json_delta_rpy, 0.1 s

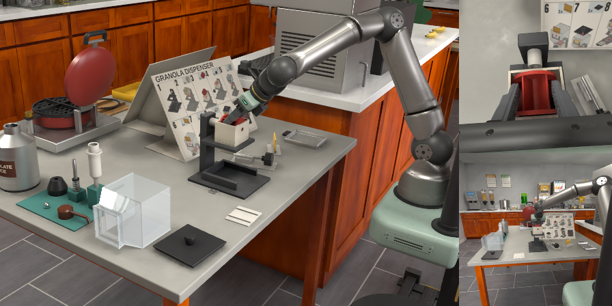R 550 294 203, 66 1 -76, 1 -100 0, 44. Base. Camera -173 1479 709, 48 -78 -41, -84 -54 4

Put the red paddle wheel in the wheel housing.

{}
